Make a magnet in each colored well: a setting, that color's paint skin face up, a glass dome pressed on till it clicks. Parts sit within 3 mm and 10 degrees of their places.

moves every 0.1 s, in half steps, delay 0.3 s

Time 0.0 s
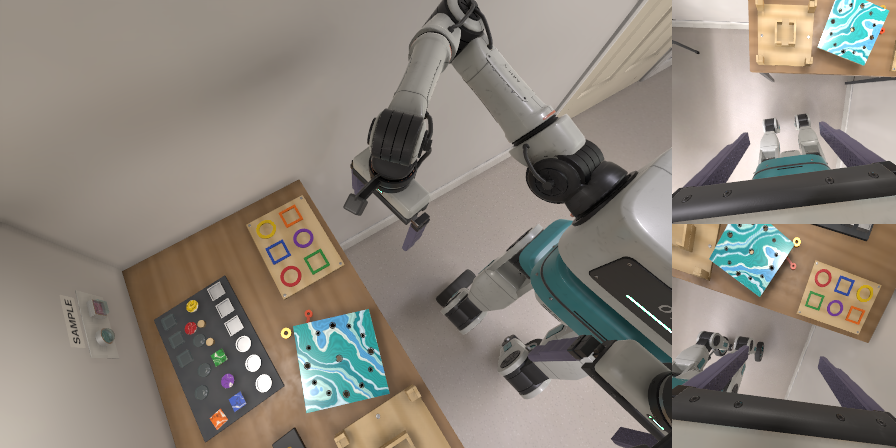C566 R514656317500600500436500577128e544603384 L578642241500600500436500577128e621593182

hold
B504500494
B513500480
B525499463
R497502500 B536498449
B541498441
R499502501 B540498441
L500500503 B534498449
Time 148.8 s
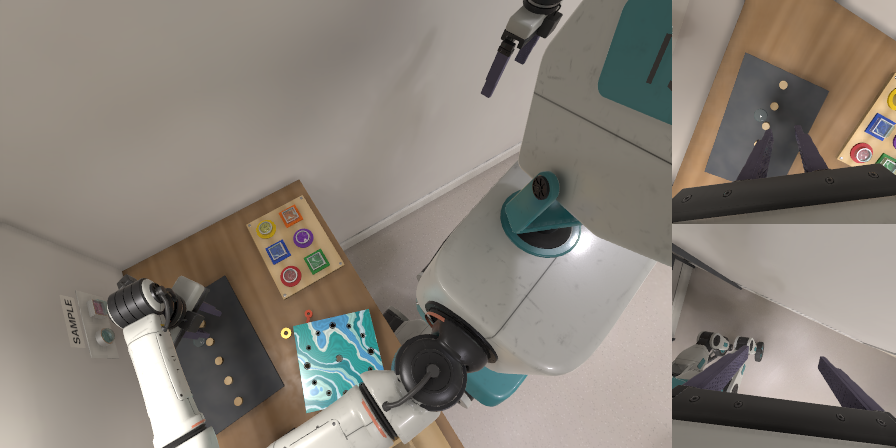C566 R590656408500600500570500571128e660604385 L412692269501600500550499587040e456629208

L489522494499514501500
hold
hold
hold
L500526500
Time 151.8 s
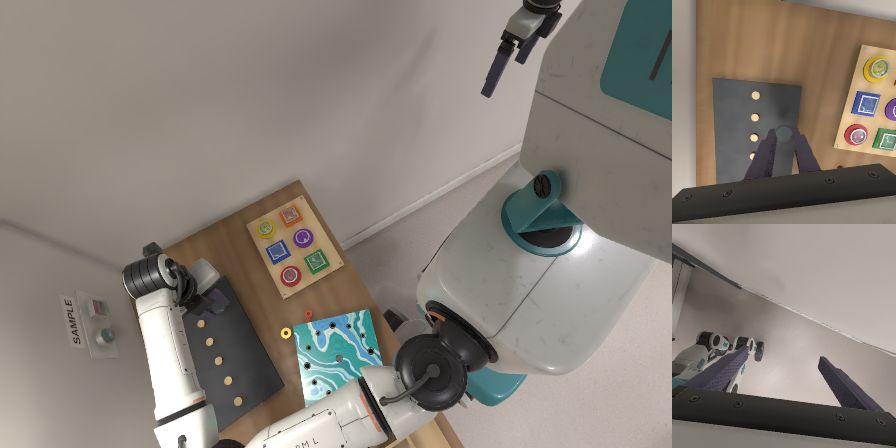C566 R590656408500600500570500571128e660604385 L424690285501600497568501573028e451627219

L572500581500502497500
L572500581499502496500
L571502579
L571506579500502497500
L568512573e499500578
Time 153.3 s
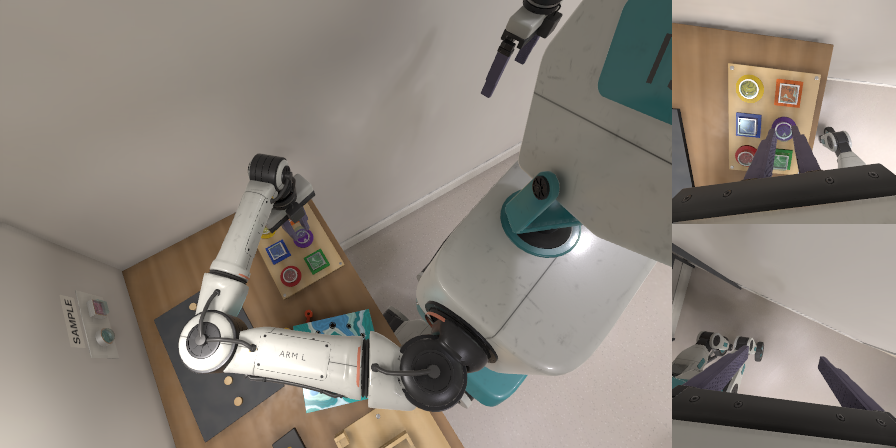C566 R590656408500600500570500571128e660604385 L464697329505600496571500570028e446630258

L501514499
L497508503
L494504506
L497504503503500503500
L500504500507500507500
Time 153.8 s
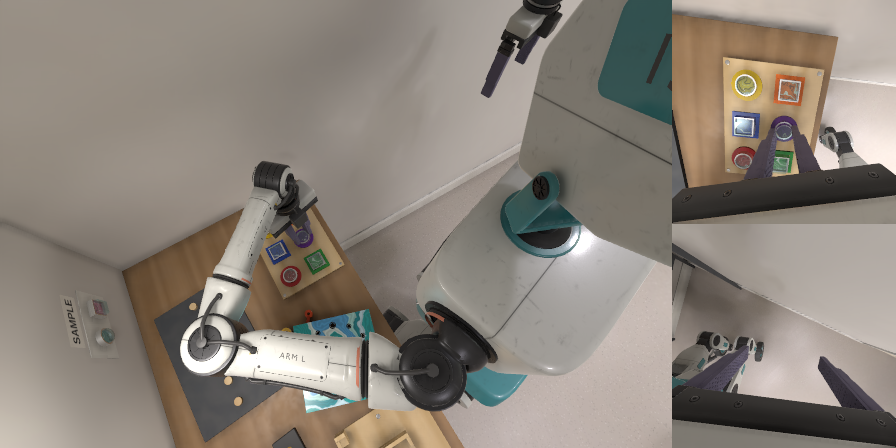C566 R590656408500600500570500571128e660604385 L465702328505600496571500570028e446632257

L501510499507500507500
L501518499504500504500
L501524499503500503500
L500530497
L501530499
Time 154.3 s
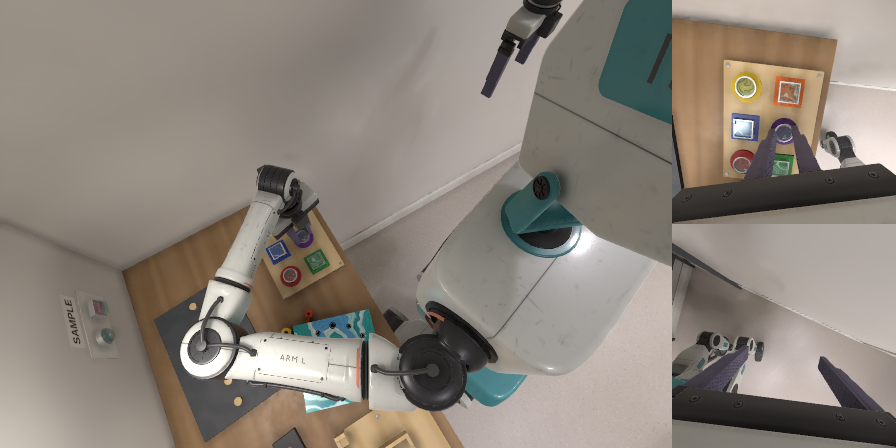C566 R591656408500600500570500571128e660604385 L465702328501600500571500570028e446633255

hold
hold
L501512499
L501498499
L501496499
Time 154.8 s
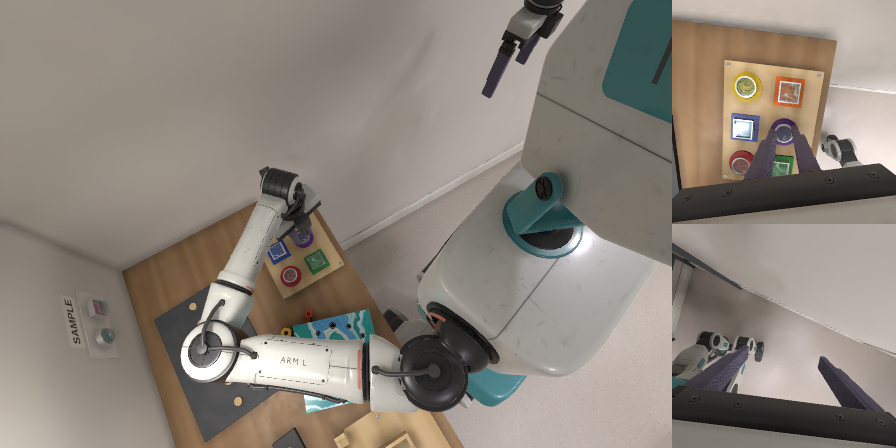C566 R591656408500600500570500571128e660604385 L465703328499600501571500570028e446633255

L500496500
L500496500
hold
hold
hold
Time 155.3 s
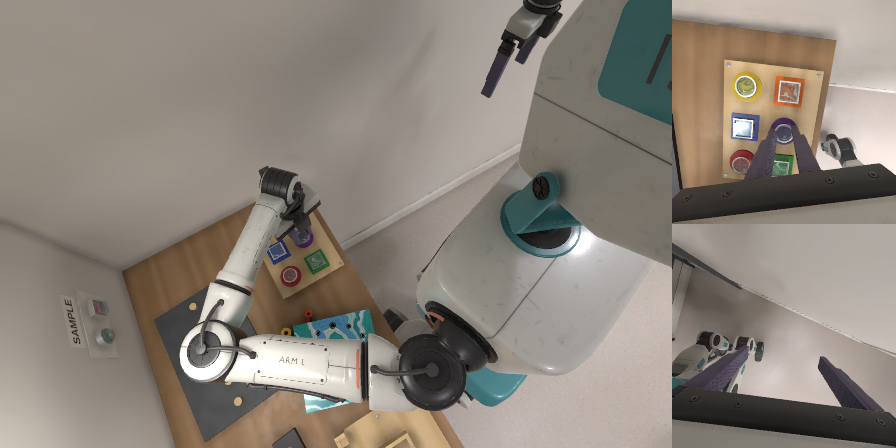C566 R591656408500600500570500571128e660604385 L465702328500600501571500570028e446633255

L500502500
L500506500500500500512
hold
hold
hold
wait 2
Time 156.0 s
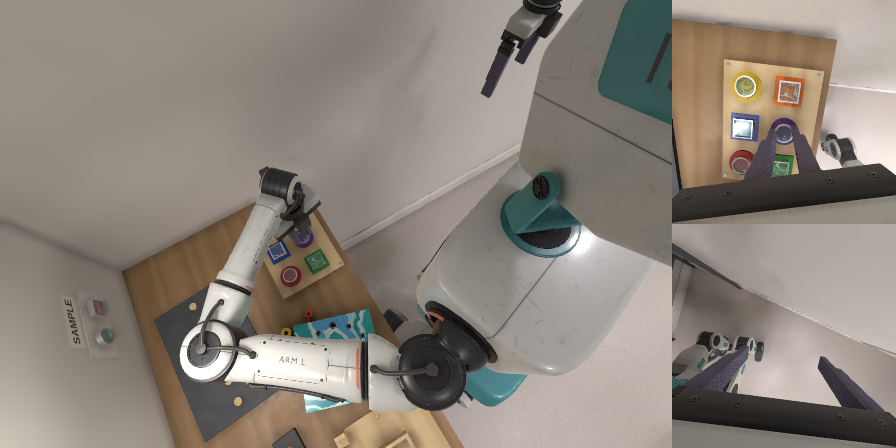C566 R590656408500600500570500571128e660604385 L465703328500600501571500570030e446633255

L500498500
L500486500
L500468500500500500540
L500452500500500500540
L499438501500500500540
L493424501499500499540
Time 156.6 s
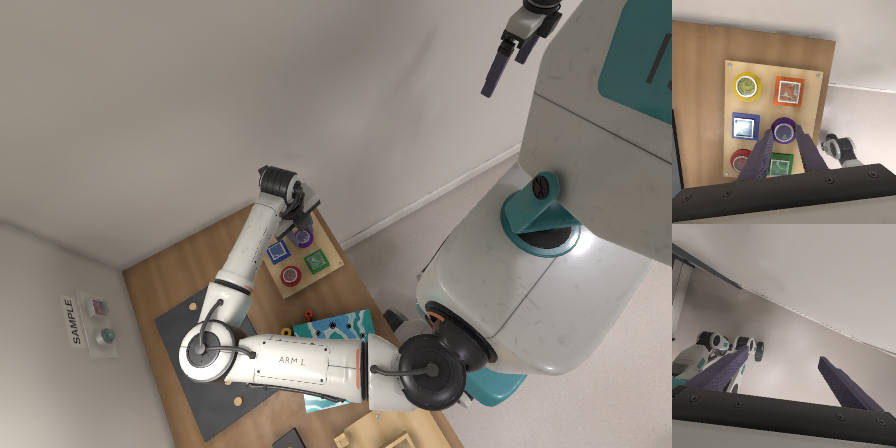C566 R590656408500600500570500571128e660604385 L465700328500600501571500570040e446631255

L487416504499500499540
L475416509500500500540e503460508
L460424514499500501540e504460513
L443452517499500501540
L434482521500500500531
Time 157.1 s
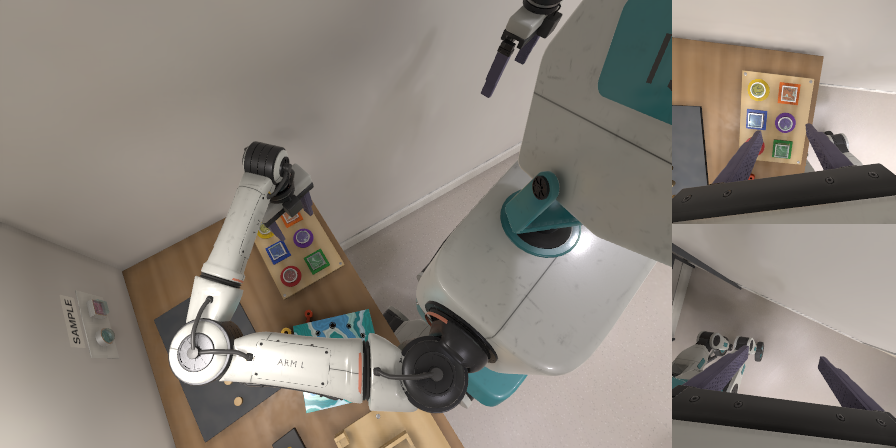C566 R590656408500600500570500571128e660604385 L462679329500600501571500570080e446623256

L442496518
L459500513
L479502507
hold
hold
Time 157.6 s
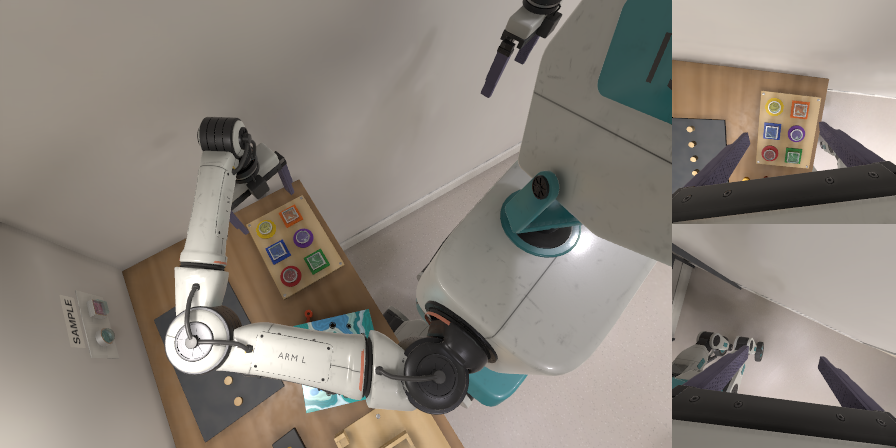C566 R590656408500600500570500571128e660604385 L447672334500600500571500570128e447620260

hold
hold
hold
hold
hold
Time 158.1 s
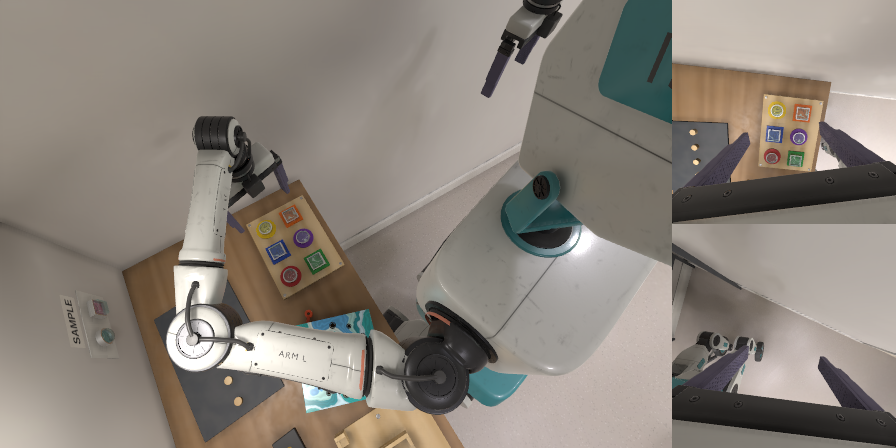C566 R590656408500600500570500571128e660604385 L447673334500600500571500570128e447620260

hold
hold
hold
hold
hold
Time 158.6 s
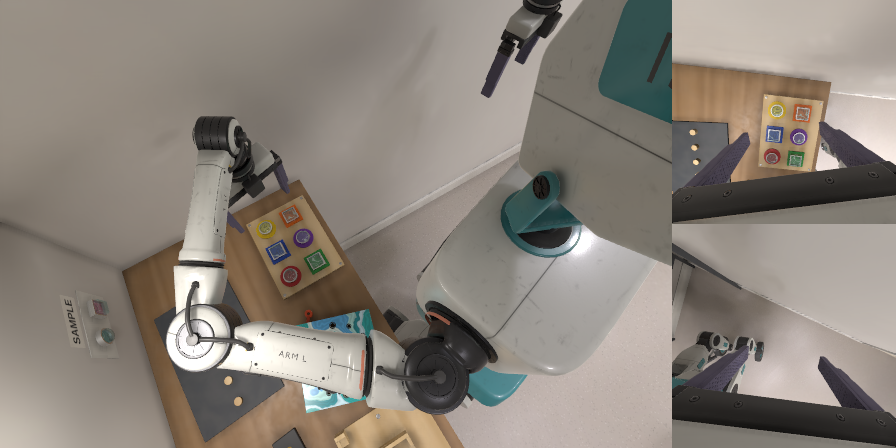C566 R590656408500600500570500571128e660604385 L447673334500600500571500570128e447620260

done
